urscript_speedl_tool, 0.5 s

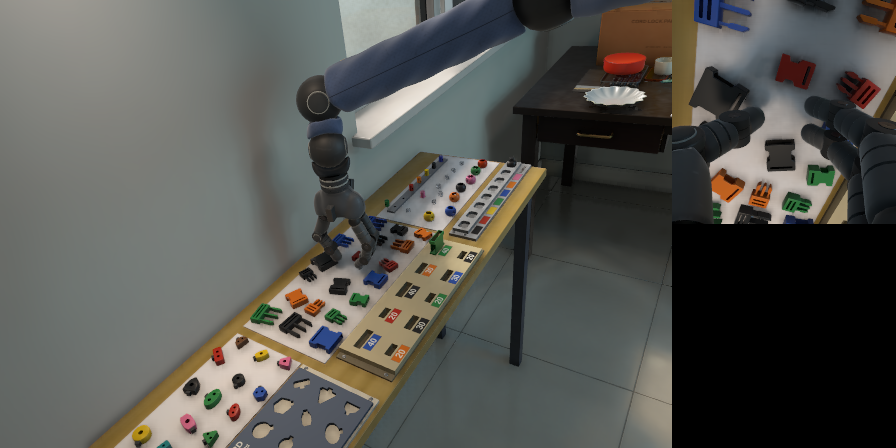R -73 648 904, 1 100 1, 92 -1 -39, 37, tips 0 -31 176, 15 29 178, -15 29 178. Base. Camera 691, -8 53 85, 99 16 0

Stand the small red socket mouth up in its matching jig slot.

speedl(in_tool([0.025, 0.003, -0.001, -0.01, 0.02, -0.02]), a=5)
rq_move(192)
set_thumb([0.000, 0.001, 0.002])
set_index([0.000, 0.000, 0.000])
set_middle([0.000, 0.000, 0.000])
set_base([0.000, 0.000, 0.002])
